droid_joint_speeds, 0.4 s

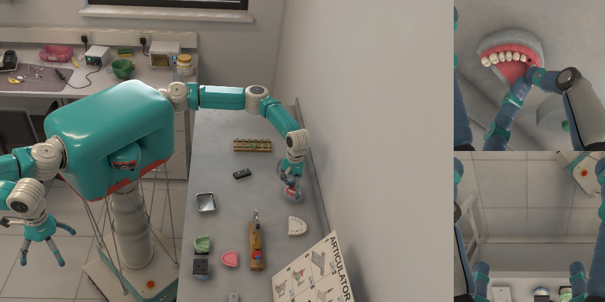R joints 74 110 -52 129 -63 93 131, 299 -405 197, 0 0 -100, 0 100 0, 126, tips 0 -73 123, 72 0 123, 0 72 123, -72 0 123. L joints 76 63 -64 72 -90 93 -97, 557 398 83, 0 0 -100, -52 -86 -1, 0, tips 0 5 122, 76 0 122, 0 -7 122, -77 0 121. Torso joints 395. Base. Camera 1079 -529 1142, -51 55 -66, 71 70 4

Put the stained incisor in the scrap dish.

[0.00, 0.00, 0.00, 0.00, 0.00, 0.00, 0.00, 0.00, 0.000, 0.000, 0.000, 0.000, 0.000, 0.000, 0.000, 0.000, 0.000, 0.000, 0.000, 0.000, -0.04, 0.12, 0.05, 0.67, 0.07, 0.02, 0.84, 1.00, 0.000, 0.002, 0.003, 0.000, 0.000, 0.000, 0.000, -0.004, 0.005, 0.000, 0.000, 0.000, 0.000, 0.000, 0.000, 0.000]
